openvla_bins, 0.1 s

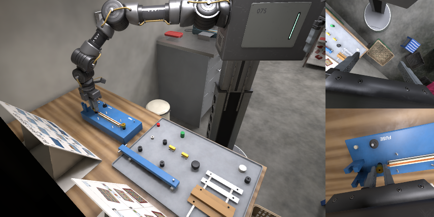R -367 -4 1001, 2 77 63, 84 33 -43, 19. L 541 -200 613, 2 77 64, 100 1 -5, 110. Camera 714, -2 -77 -64

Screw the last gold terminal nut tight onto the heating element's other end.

128 128 128 129 164 157 1 128 128 128 128 128 128 255
